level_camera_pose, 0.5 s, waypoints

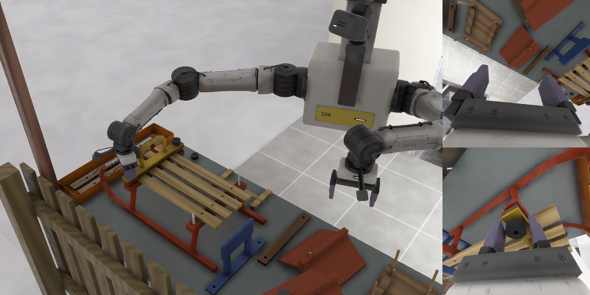R -358 1095 1266, 0 100 -1, -44 0 90, 44. L 334 862 888, 0 100 0, -95 0 31, 94. Base. Camera 1298, -1 62 79, 100 2 0
R411774566500600499456500590044 L583716472500600500405500531094 B500500500

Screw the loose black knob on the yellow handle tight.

R411774566500600500456500590023
